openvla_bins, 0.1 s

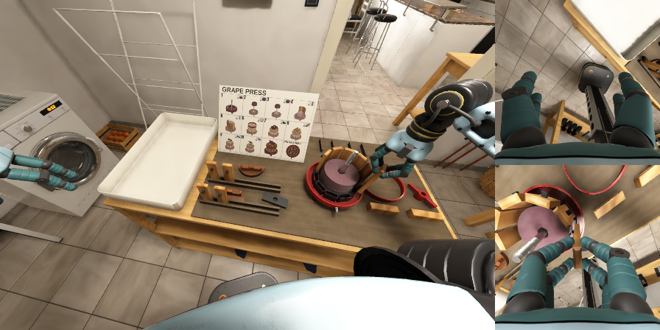R 404 11 492, 0 62 78, 68 58 -46, 6, tips 19 -11 130, 19 11 131, -19 12 131, -19 -11 131. L -454 59 349, 0 61 79, 87 -39 31, 112, tips 19 66 131, 19 -66 131, -19 -66 131, -19 66 131. Base. Camera 1462, 0 -62 -79

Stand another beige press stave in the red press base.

127 131 133 128 128 129 0 128 128 128 128 128 128 128 128 128 128 128 128 128 128 128 128 128 128 255 128 128 128 128 128 128 128 128 128 128 128 128 128 128 128
